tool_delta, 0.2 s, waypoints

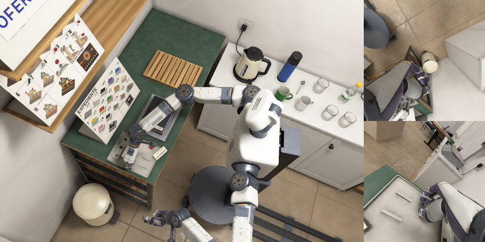R -117 1683 583, -1 100 0, -40 0 -92, 16, tips 16 32 123, 23 64 125, 6 62 124, -9 41 63, -21 39 57. L -22 1543 250, -93 31 19, -31 -95 4, 10, tips 15 -34 124, 24 -59 125, 7 -60 125, -10 -40 66, -21 -39 59. Camera 1703, 9 89 45, 100 -10 0

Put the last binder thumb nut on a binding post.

R500500500500500500485t500514496i499491498m500491497r499500497l501501498 L500500500500500500499i500500500m500499500r500500500l500500500
